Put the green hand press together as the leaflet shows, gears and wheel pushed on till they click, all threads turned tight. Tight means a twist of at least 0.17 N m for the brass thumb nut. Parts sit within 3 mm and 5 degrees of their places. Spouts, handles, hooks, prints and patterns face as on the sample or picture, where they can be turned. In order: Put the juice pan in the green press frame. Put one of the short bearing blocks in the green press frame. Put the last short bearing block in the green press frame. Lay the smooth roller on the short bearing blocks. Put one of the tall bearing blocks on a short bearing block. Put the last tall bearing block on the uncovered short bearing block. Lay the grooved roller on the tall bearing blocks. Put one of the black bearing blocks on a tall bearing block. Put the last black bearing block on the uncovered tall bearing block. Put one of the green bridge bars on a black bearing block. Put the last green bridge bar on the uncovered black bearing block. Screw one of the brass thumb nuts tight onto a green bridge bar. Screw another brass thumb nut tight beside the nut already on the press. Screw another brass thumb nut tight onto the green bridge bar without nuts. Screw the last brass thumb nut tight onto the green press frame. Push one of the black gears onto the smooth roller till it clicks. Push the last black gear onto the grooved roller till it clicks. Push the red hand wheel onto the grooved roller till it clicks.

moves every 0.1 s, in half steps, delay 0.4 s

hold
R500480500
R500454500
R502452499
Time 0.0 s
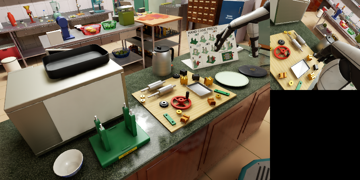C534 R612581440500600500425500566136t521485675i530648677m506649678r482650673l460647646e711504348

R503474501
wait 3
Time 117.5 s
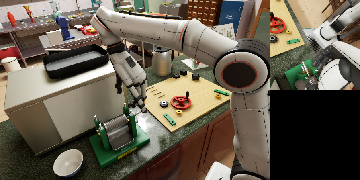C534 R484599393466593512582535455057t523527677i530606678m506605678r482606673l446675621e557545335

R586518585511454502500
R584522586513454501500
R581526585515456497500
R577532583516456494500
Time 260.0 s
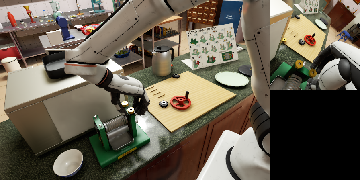C534 R484609377501600500586500551029t522542676i531595679m506591678r483591673l461594655e544497329

R474500547i500501500
R480500549t504504500
R475498524t504505500
R467498491t502504500
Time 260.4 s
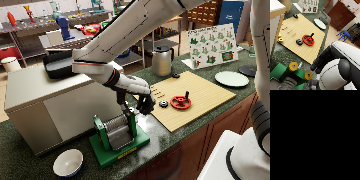C534 R488609379500600499586500551029t518540677i530589678m506591678r483591672l461594655e548496329

R489498466t500501500
R521498459t499499500
R530498451
R526498453m500495498
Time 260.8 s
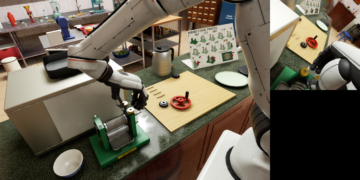C534 R482609386501600498586500551027t522543677i530591678m506591678r483591672l461594655e542499332

R532498479m500499500
R536498510i500495499
R511500531
R482500538
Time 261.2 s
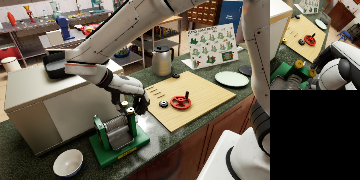C534 R484609377501600500586500551029t522542677i530595679m506591678r483591672l461594655e544497329

R474500547
R480500549t504504499
R477500523t503505499i500501500
R469498490
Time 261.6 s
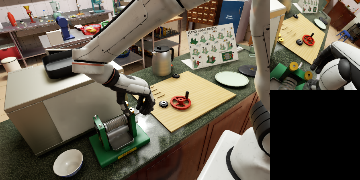C534 R487609380501600499586500551030t518539677i530590678m506591678r483591672l461594655e546497330

R489498466t499500500
R519498461
R530498451
R526498453m500495498
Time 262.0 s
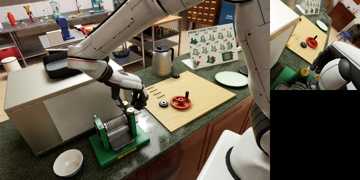C534 R482609385501600498586500551027t522543676i530591678m506591678r483591672l461594655e542499332

R533498478m500499499
R536498510i499494499
R511498531i500497500
R484500537i500499500
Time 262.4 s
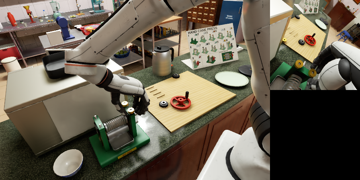C534 R484609377501600500586500551029t521543676i531595679m506591678r483591672l461594655e544497329

R478500524t502501500i500501500
hold
Rt504504499
R504498502
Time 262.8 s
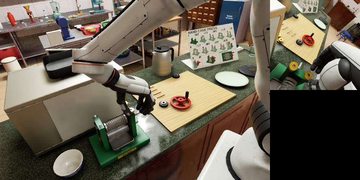C534 R488609379500600499586500551029t518540677i530590678m506591678r483591672l461594655e548496329

Rt503505499
hold
R501498519t502506499
R495498539
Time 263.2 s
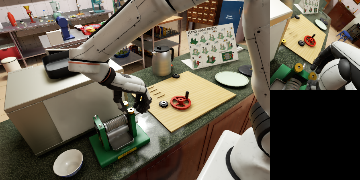C534 R485609381501600499586500551030t521539677i530591678m506590678r483591672l461594655e545497330

R480500531t501507499
R466500496t500506499
R481498472t498499500
R513498462t498497501
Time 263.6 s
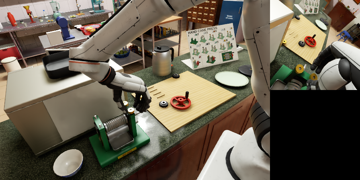C534 R485609383501600499586500551030t522540677i530591678m506590678r483591672l461594655e545497331

R529498454t499496501
R526498449m500495499
R530498470t500499500
R539498500i499494499m499500500
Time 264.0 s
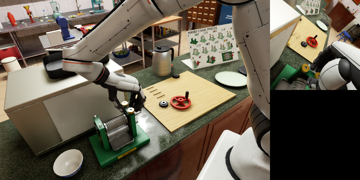C534 R481609383501600499586499551026t522545676i530591678m506595679r483591672l461594655e541499332

R522498526m500501500
R490500536i500499500
R474500544i500501500
R480500552t503503500
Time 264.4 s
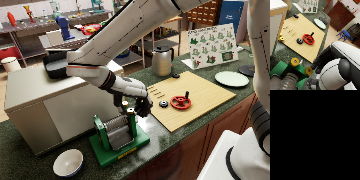C534 R487609375501600500586500551027t522542677i530592678m506590678r483591672l461594655e547496328

R479500533t503505499
R467500498t502505499
R481498472t500501500
R513498462
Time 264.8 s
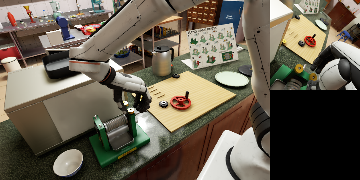C534 R485609383501600499586500551031t520538677i530590678m506591678r483591672l461594655e545497330

R529498454
R526498449m499495499
R530498470i500498500
R540498502i500494499
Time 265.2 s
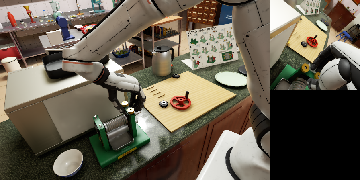C534 R482609382501600499586499551029t522543677i529591678m506595679r483591672l461594655e542499331

R522498526m500501500
R488498537i500499500
R472500545t501500500i500501500
R480502552i500501500
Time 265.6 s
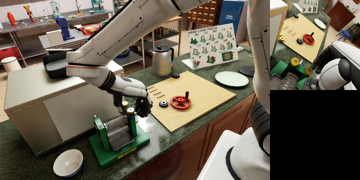C534 R487609375501600500586500551027t521543677i530592678m505590678r483591672l461594655e547496328

R479500533t504505499
R467498501
R481498472t500501500
R512500461
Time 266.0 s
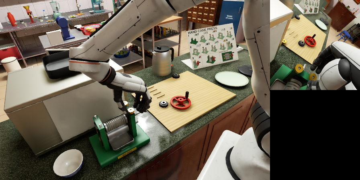C534 R485609383501600499586500551031t519538677i530590678m505591678r483591672l461594655e545497330

R529498454m500497499
R527498451m501495499
R530498470
R539498500i499494499m500499500
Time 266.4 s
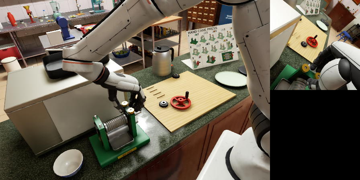C534 R482609382501600499586499551029t522543677i530591678m505595679r483591672l461594655e542499331

R528498520497490499500
R506498523497474499500i500499500m500501500
R486498519500464500500i500501500
R480498513503462501500
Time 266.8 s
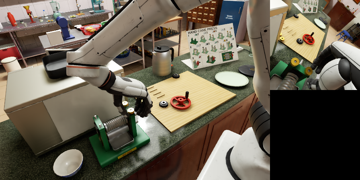C534 R487609375501600500586500551027t521542677i530592678m506590678r483591672l461594655e547496328

R482500509501464502500
R486500504500464500500t503502499
R493498500500474500500t502502499
R499498498
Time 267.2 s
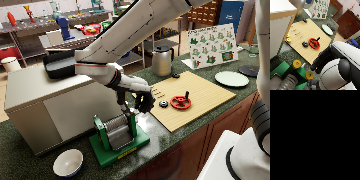C534 R487609379501600499574500567029t519541677i530590678m506591678r483591672l461594655e551495327

hold
hold
Rt499500500i500499500m500499500r500499500l500499500
Rt499504500i500495500m500495500r500495500l500495500
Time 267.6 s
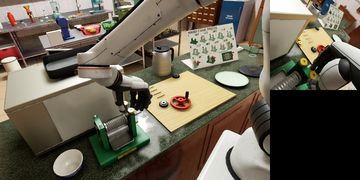C534 R484609380502600499558500581027t522542676i529591678m506591678r483591672l461594655e554494326

hold
R501496502t500499500i500495500m500495500r500495500l500495500
Ri501500500m500495500r500495500l500495500
R503498501m500495500r500495500l500495500
Rt500504499i500497499m500500499r500496500l500496500
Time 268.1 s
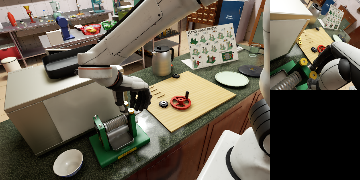C534 R484609380501600499558500581023t521544676i529588678m506588678r483588673l461591655e554493326

Rt501517496i499490497m500497498
Rt502522494i499487496m500495497
Ri499489497
Rt502522493i499486496m500494497
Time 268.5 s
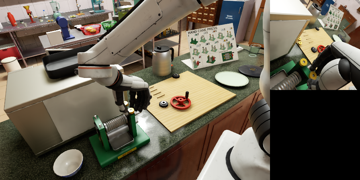C534 R484609380501600499558500581022t521542676i530587678m506584678r483581673l460584655e554493326

Rt503525492i499485495m500493497
hold
Rt503528491i499482494m501491497r500498500l500498500
R503498501500510500500t503533488i499480493m501490496
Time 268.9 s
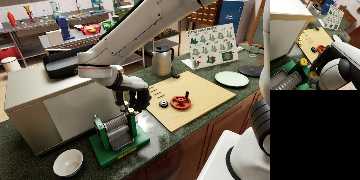C534 R484609380501600499558500581018t521545676i530586678m506584678r483580673l460583655e554493326

R503498501500526500500t504536486i498478492m501489496
R504500502500536500500t503533488i498480493m501490496
R504500502500538500500t503535486i498478492m501489495
R504500502500536500500
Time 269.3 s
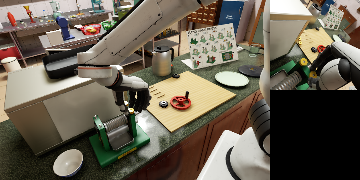C534 R484609380501600499559500581017t521546676i530585678m505583678r483579673l460582655e554493326

R504500502500536500500i498478491
R504500502499538498500
R504500502499538498500
R506500501500536500500
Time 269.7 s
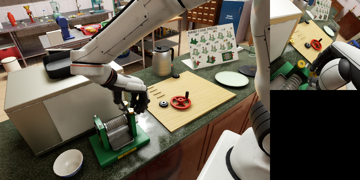C534 R484609380500600499578500563015t522548676i531585678m505583678r483579673l460581655e549495328

R506500501502536499500
R506500501502536499500
R506500501499538498500
R506500501499538498500
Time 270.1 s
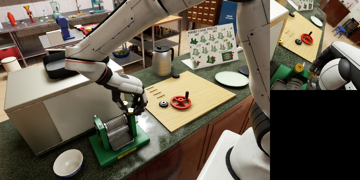C534 R484609380501600499592500539015t522548676i531584678m505583678r483579673l460581655e543498331

R506500501500536500500
R507500500500536500500
R507498500500536500500
R507500500500538500500
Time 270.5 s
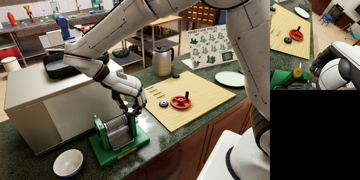C534 R484609381501600499599499512015t522548676i531584678m505583678r483579673l460581655e538501335

R507500500500536500500
R506498498499526498500t502535486
hold
hold
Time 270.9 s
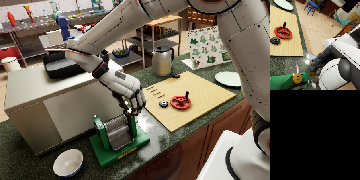C534 R485609381501600500599499485015t522547676i531584678m505583678r483579673l460581655e536504339

R503498501500500500500
hold
hold
hold
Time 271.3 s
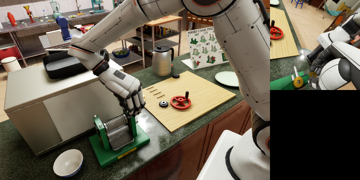C534 R485609381501600500595499470015t521547676i531584678m505584678r483579673l460581655e535505342

hold
R504498499500496500500t501518494i499489496m501494497
R506500498498492501500t500501500i500499500m500499500
R506500498498490501500t500499500i500501500m500501500r500501500l500501500
R504498499500490500500t500499500i500502500m500502500r500502500l500502500
R502500499500482500500t499500499i500503500m500503500r500503500l500503500
R502500499500470500500t499499499i500503500m500503500r500504500l500503500
R502498499500466500500t499497500i499504500m500505500r500509500l500509500
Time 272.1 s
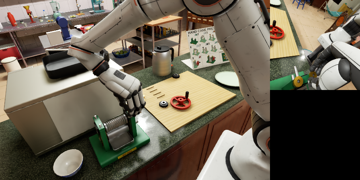C534 R485609381501600499596499473017t522546676i531585678m505584678r483579673l460581655e535505341

R502496499500466500500r500510500l500510500
R502498499500468500500r500507500
R501498502501466502500t500500501
R500498500501466502500t500501500m501500500
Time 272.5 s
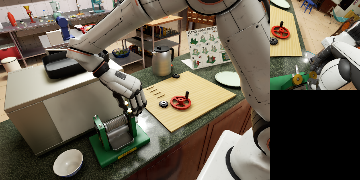C534 R485609381501600499599499487023t521544676i531588678m505587678r483582672l460584655e536504339

R502498499500468500500
R502498499500468500500
R502498499500468500500
R503498501500466500500
